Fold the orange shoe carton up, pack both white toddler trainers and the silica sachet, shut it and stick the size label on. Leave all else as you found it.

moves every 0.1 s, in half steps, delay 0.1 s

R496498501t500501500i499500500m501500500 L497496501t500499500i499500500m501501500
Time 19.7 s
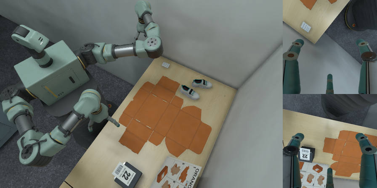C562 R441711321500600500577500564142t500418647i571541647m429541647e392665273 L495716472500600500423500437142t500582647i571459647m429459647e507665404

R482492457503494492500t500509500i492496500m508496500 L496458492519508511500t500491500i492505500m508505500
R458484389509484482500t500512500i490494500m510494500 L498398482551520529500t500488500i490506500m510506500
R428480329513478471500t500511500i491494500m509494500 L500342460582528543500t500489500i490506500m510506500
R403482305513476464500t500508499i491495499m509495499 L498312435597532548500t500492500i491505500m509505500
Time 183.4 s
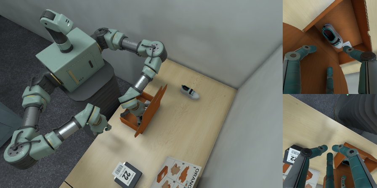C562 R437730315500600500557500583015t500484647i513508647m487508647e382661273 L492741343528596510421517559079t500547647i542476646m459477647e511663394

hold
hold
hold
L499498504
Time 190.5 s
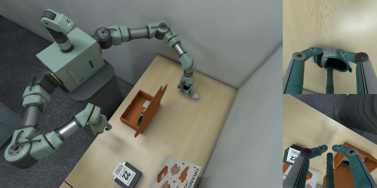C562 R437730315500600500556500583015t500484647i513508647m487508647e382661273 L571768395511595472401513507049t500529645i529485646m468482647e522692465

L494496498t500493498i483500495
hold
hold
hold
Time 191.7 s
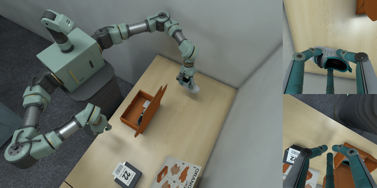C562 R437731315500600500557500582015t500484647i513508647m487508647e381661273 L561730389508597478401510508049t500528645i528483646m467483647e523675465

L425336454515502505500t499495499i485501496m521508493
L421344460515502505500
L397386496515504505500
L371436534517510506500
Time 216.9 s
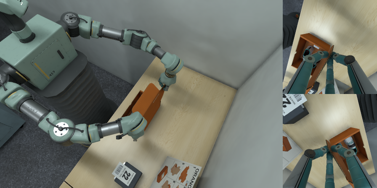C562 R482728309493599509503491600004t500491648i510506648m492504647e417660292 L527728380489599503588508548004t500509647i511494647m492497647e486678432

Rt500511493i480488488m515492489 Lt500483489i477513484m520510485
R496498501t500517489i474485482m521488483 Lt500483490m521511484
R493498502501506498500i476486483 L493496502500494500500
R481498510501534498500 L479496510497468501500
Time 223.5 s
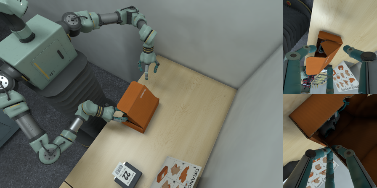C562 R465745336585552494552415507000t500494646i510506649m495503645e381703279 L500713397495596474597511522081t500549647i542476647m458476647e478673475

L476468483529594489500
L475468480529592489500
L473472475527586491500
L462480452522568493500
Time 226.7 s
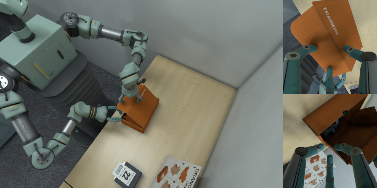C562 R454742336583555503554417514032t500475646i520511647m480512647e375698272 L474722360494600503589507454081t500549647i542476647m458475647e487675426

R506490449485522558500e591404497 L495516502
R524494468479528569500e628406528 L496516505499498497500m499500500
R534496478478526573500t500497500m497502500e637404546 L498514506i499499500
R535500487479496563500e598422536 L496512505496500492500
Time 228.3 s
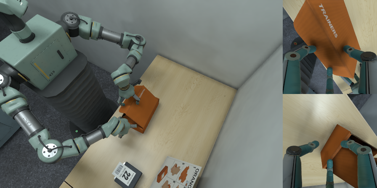C562 R467754325514595529544468584066t500459647i536520647m465521647e399678277 L473732360512599493588486455082t500549647i542475646m457475647e483686431

L513546494494498487500t500500499
Rm498500500 L517546494i500502500m501503500
R499506502 L517542494
L512536496498500495500m501504500
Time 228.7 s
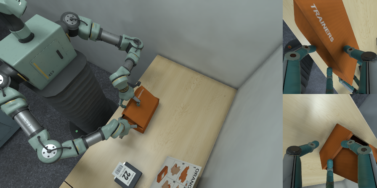C562 R468755325516594531542465584066t500459647i536521646m465520646e398679277 L475739359519598490587478456082t500549646i543475647m458475646e479695432

Ri499500501 L502532501493500489500
Ri498500501m497500501 L492532505490500479500i499501500
L481530512487500472500t500500501e466556524
Rm497501501 L479524511487500472500e466550522
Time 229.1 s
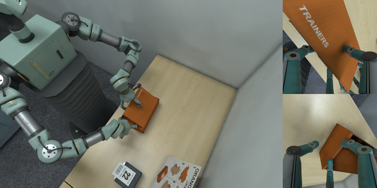C562 R468755325516594532542465583066t500459647i536521646m465520646e398679277 L475745359526596487585471456082t500549646i543476646m458476646e475701435

L484514509t500499501
Lt500497500
Li496502500m504503500
Rm496501502 Lt500493499i492504499m508505499
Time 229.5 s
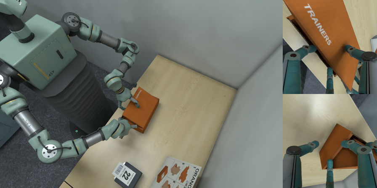C562 R468755325516594532542465583066t500459647i536521646m465520646e398679277 L473747360535592482582460458083t500552647i542476647m458476646e473705437

Ri498500501
L499500502501500503500i494504499
L494496504507500515500t500495500i499502500m502502500
Ri497500500m495501501 L489492507516500533500t500498500i504499500m496499500
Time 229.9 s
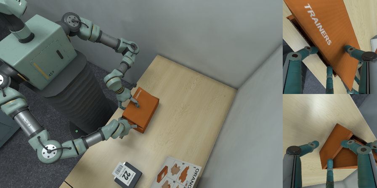C562 R468755325516593532542464583066t500459647i536521647m466520647e398679277 L473747360535592482582460458075t500551646i537478646m463477646e473705437

L486494508523498547500t500499500i508497501m493497501
Rm494501501 L489498507527498555500t500499500i508497501m492497501
L490508505526500552500t500498500
R497504501 L492514504521500546500t500496500i502499500m498499500
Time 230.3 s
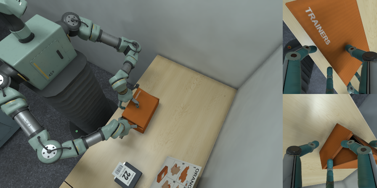C562 R468755325516593532542464583066t500459647i536521647m466520647e398679277 L471747361515599493588484455085t500554646i542476647m458476647e477699433

R495490496 L494520504517500534500
R490474486 L495522502512500526500t500495501
R484450473m494501500 L497520503
R480436467i501500500m501500499 L495516502t500496500e490518492
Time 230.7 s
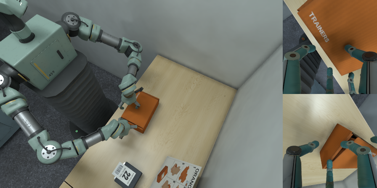C562 R467753324516594531542465584068t500459647i534521647m461521648e397677275 L470751362491599505589510455086t500551647i544475647m456475647e478697429

R482446474m504499499 L495512502
R488468487 L495504502t500495500i496502500m503502500
Ri501500500 L495472502499500497500t500487500i490506500m510506500
L495434502496500492500t500487500i490506500m510506500
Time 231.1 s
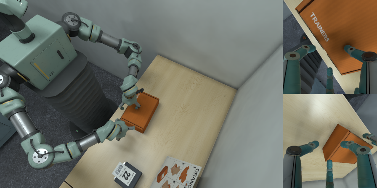C562 R465746320516594530543466584067t500459647i535521647m463521647e394673272 L470751362491599504589510455085t500551646i544475647m456475647e477699430

L499400502493500485500t500488500i490506500m510506500
L495390502492500482500t500490500i489506500m511506500
L494420504494500487500t500497499i496502499m504502499
L495456502t500491498i488506497m511507497
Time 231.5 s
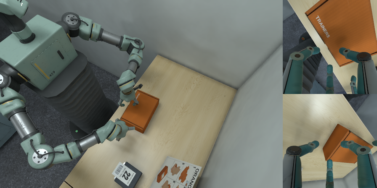C562 R465745319516594530543466584066t500459647i535521647m464520647e394673271 L470739362497600501589503455057t500535647i532482647m468481647e482689430

Lt500499500i499501500m501501500
Lt500493499i491505498m509505498
Lt500501501i501500501m499499501
R497498501 L497496501t500496500i495503499m505503499
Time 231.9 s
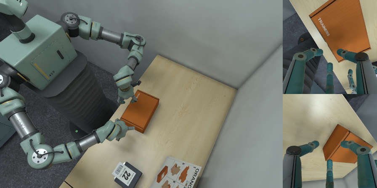C562 R465745319516594530543466584066t500459647i535521647m464520647e394673271 L469734362500600500589500455043t500530646i525485646m474485646e484685430

Lt500502501i503498501m497498501
hold
Lm497498501
R497498503
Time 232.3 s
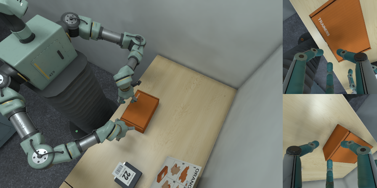C562 R465745320516594530543466584066t500459647i535521647m464520647e394673271 L469733362500600500589500455044t500530646i526485646m474485646e484685430

hold
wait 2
L497498501 B499500501
B490500505
B475499513
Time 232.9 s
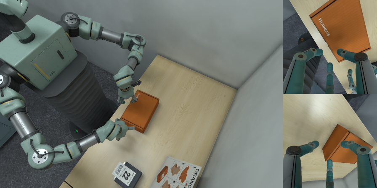C562 R465746320515594531542466584066t500459647i535521647m464520647e394673272 L469734363500600500589500455044t500530646i526485646m474485646e484685430

B462497520
B456497524
B458498522
B470498515
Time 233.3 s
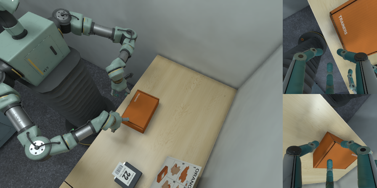C562 R454745335514594531537466586066t500459647i535521647m464520647e388672279 L456733377500600500592500460044t500530646i526485646m474485646e469685444

B487499506
hold
hold
hold
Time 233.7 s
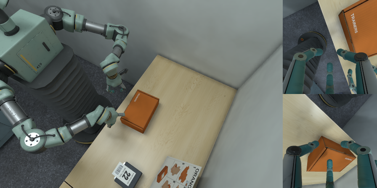C562 R451745338513594532536466587066t500459647i535521647m464520647e385673285 L452733381500600500592500462044t500530646i526485646m474485646e461686450

hold
hold
R487490506
hold
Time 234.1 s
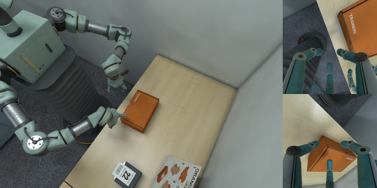C562 R451745338513594531536466587066t500459647i535521647m464520647e384672284 L452733381500600500592500462044t500530646i526485646m474485646e461685450

hold
hold
hold
hold
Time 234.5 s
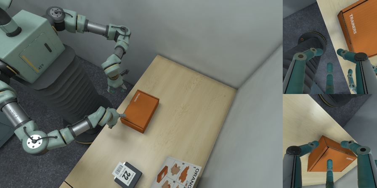C562 R452746338513594532536466587066t500459647i535521647m464520647e384673285 L453734381500600500592500462044t500530646i526485646m474485646e461685450

hold
R489500471476482491500t500505500i495497500m505498500 L522494480498502495500
R485506435450466484500t500512500i489493500m511494500 L553492460495502490500
R482510408431452479500t500512500m511494500 L577490441495504485500
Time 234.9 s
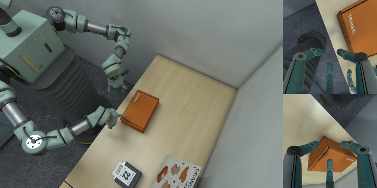C562 R450746334515596522527475593058t500463647i532519647m467519647e384671284 L456733378502600499592498461044t500530646i526485646m474485646e461685448

R481512400425450477500t500512500i489494500m511494500 L583490435493504485500
R479512399423448476500t500503499i495497498m505497498 L583488435494504483500e491514443
R477512400422448476500t500509497i488493495m511493495 L583488437492504482500e487518442
R476512402422448476500t500502499i497498499m503498499 L580488438492504482500e486518439
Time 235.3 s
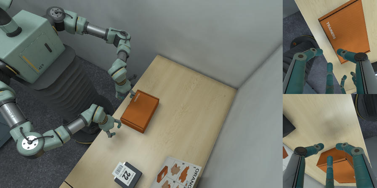C562 R448749318524596490501510599037t500473646i522513646m477513646e383668282 L469732368509599496591490460044t500530646i526485646m474485646e461686441

R477514400422448476500t500508498i491495497m509495497 L580488438492504482500
R477516400422448476500t500499502i504502503m498502503 L580490438492504482500
R477516400422448476500t500502500i497498500m503499500 L583490437492506482500
R477516400422448476500t500497502i505503503m496503503 L583488437492506482500
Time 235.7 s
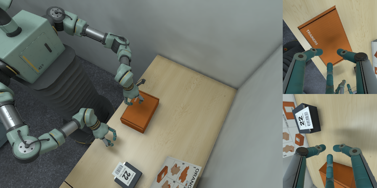C562 R445751297548577457475559577027t500478646i518510645m482511645e375672277 L485730356519598490588478458044t500530646i526485646m474485646e458688429

R478516398424446474500i503502501 L583488437492504482500
R478516398424446474500e426546475 L583488437492504482500
R478514403428450476500e416554478 L579488441492504482500
R482510432447464483500m499500500e436546487 L555490460
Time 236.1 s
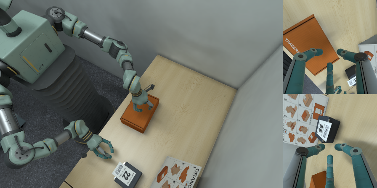C562 R442754280571547448468588535031t500476647i520512647m480512647e363680273 L499729345527595486585469457044t500530646i526485646m474485646e456685418

R488504464469480491500 L528492481
hold
R499496502
hold
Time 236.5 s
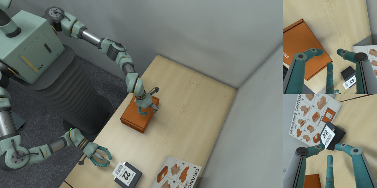C562 R441754275578537449469593520032t500476647i521512647m479512647e358683272 L503728342530594485583466456044t500530646i526485646m474485646e456683415

hold
hold
hold
R499496502 L497498503
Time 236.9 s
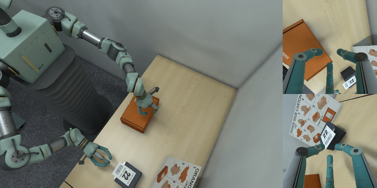C562 R441754275578537449469593520032t500476647i521512647m479512647e358683272 L503729342531594484583466456044t500530646i526485646m474485646e456683415

hold
hold
hold
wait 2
R511506493t500501500i499499500m501499500
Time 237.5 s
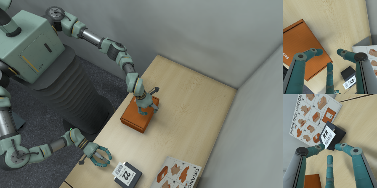C562 R441754275577537449469593520032t500476647i521512647m479512647e358683272 L503729342531594484583466456044t500530646i526485646m474485646e456683415

R523518485
R532526477500498500500
R534528476t500504500i497498500m504498500
R532518477t500503499i497498499m504498499 L499496504
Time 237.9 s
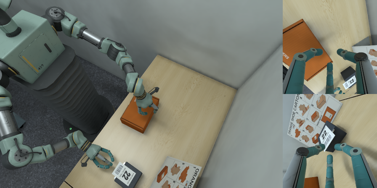C562 R445758272578537449469593520030t500477647i520511647m480511647e360684273 L503729342531594484583466457044t500530646i526485646m474485646e456683415

R530508483t500507498i492496497m508495497
R527500484t500502499i498499499m502499499e514508509
R524498487t500504499i495497498m505497498e510508508
R516498491t500499501i501501501m499500501e506508506
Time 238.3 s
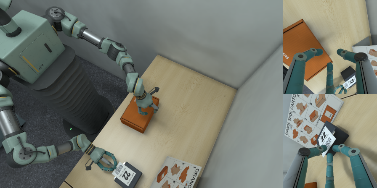C562 R450760268578537450469593520018t500482645i515509645m486508645e363685275 L503729342531594484583466456044t500530646i526485646m474485646e456683415

Rt500502499i497498499m504498499
R502496501t500498501i503502502m497502502
Rt500502501i500500502m501500501
Ri499499502m501499502
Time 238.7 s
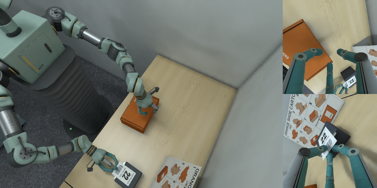C562 R452760267578537450469593520017t500483645i514508645m487508646e363686275 L503729342531594484583466457044t500530646i526485646m474485646e456683415

Rt500504501i497498501m503498501
Rt500505500i495497500m504498500
Rt500505500i495497500m505497500
Rt500505500i495497500m505497500
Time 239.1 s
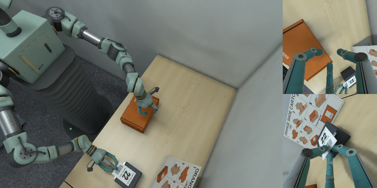C562 R452760267578537450469593520008t500488647i511506647m490506647e363686275 L503729342531594484583466457044t500530646i526485646m474485646e456683415

Rt500505500i495497500m505497500
Rt500501500i495497500m505497500
Rt500502499i497498498m504498498
Rt500506496i492495494m508495494
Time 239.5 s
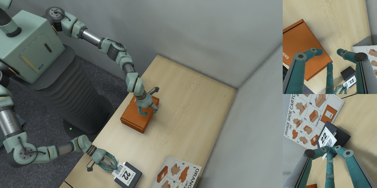C562 R452760268578537450469593520002t500489647i507504648m492504648e363686275 L503729342531594484583466457044t500530646i526485646m474485646e456683415

Rt500511494i488493491m513493491
Rt500512494i487492491m514492490
hold
hold
hold
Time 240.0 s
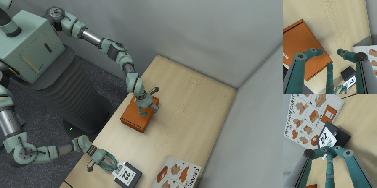C562 R452760267578537450469593520000t500491646i506504646m494504646e363686275 L503729342531594484583466456044t500530646i526485646m474485646e456683415

hold
R497488503
R499478502
R499468502
R499466502
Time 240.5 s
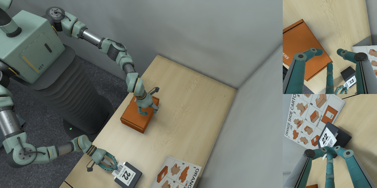C562 R452758267578537450469593520000t500492646i506504646m494503646e363684274 L503729342531594484583466457044t500530646i526485646m474485646e456683415

R499464502
R499462502
R502448501
R502434501
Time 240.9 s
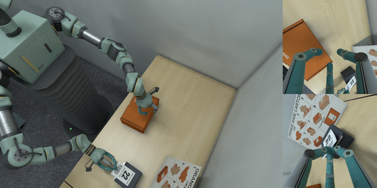C562 R452752267578537450469593520000t500492646i506503646m494503646e361681272 L503729342531594484583466456044t500530646i526485646m474485646e456683415

R499416504
R491406512e487444478
R494412540e498454487
R501428573500498500500e519472501
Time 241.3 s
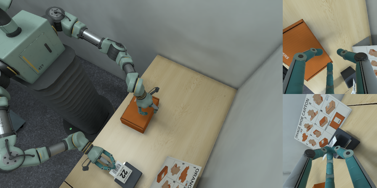C562 R452738269578537450469593520000t500492646i506503646m494503646e359672269 L503729342531594484583466456044t500530646i526485646m474485646e456683415

R516456608500496500500e546502521
R529476632e567528539
R536492645498496499500e581542553
R537498650500496500500e587550566
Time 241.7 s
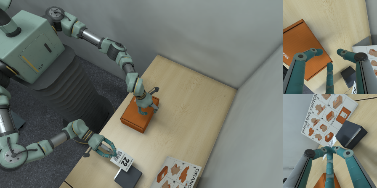C562 R456732288579537451468593520000t500492646i506503646m494503646e367674273 L503728342531594484583466457044t500530646i526485646m474485646e456683415

R537500650500496500500e585552571
R535500649500496500500e580554578
R535498649498496499500e580554589
R535500649498496499500e576552596
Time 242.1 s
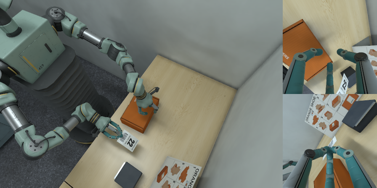C562 R461733310580538453468593519000t500492646i506503646m494503646e378681282 L503729342531594484583466457044t500530646i526485646m474485646e456683415

R537500650500496500500e574548601
R537500650500496500500e569544608
R537498650501494498500e565540613
R534500646e557534617
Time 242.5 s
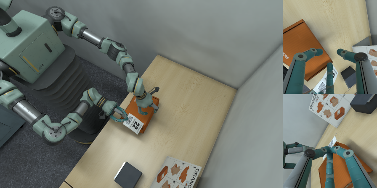C562 R469733338581537455467593518000t500492646i506503646m494503646e392692303 L503729342531594484583466457044t500530646i526485646m474485646e456683415

R534516628500496500500
R533528603500496500500
R524528564
hold
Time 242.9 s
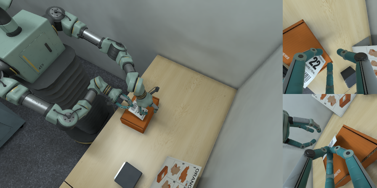C562 R475737356582537457467593517000t500492646i506503646m494503646e399696320 L503729343531594484583466457044t500530646i526485646m474485646e456683415

R501504509
hold
hold
hold
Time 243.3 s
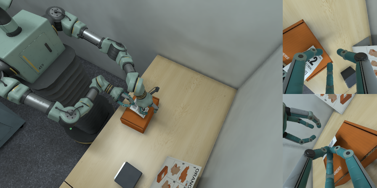C562 R476738357582537457467593517000t500492646i506503646m494503646e399697321 L503729342530594484583466457044t500530646i526485646m474485646e456683415

hold
R499512497 L492516505
R499528496 L486536510
R497536497 L481552512
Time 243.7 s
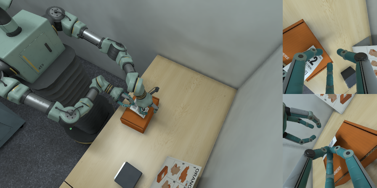C562 R476740357582537457467593517000t500492646i506503646m494503646e399697322 L503731343530594484583466457044t500530646i526485646m474485646e455685416

R496534501500498500500 L481554512
R492528504 L481550512
R490524505 L481544510
R488522504 L481540510
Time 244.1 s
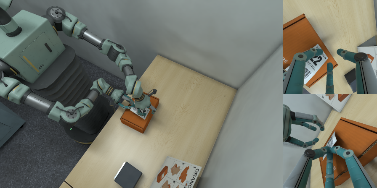C562 R475745357583537458467593517000t500492646i506503646m494503646e399699323 L500739345531594484583466457044t500530646i526485646m474485646e454689418

R488522504 L482538508
R488522504 L482538508
R490520503 L483536506
R493514502 L485532505
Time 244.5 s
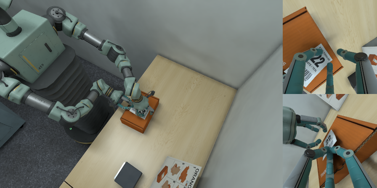C562 R474749358583537458467593517000t500492646i506503646m494503646e397701324 L498746346530594484583466457044t500530646i526485646m474485646e453694420

L490524505
L493520502
L495516502
L496512501
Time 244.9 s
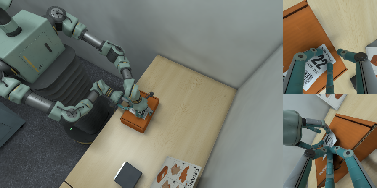C562 R473751358583537458467593517000t500492646i506503646m494503646e397702325 L497751347531594484583465457043t500530646i526485646m474486646e451697421

L495510502
L486510508i500499501
L476510513
L466510517i500497502m499497502
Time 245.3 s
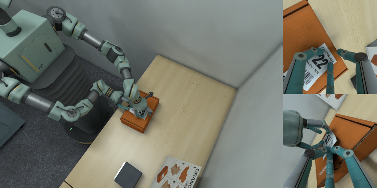C562 R473751358583537458467593517000t500492646i506503646m494503646e397702325 L495751347531594484583465457041t500530646i526489645m475489645e451697422

L461508520i501494502m499494502
L468508518m497493503
L479506511i503492503m497492503
Li503491502m497491502
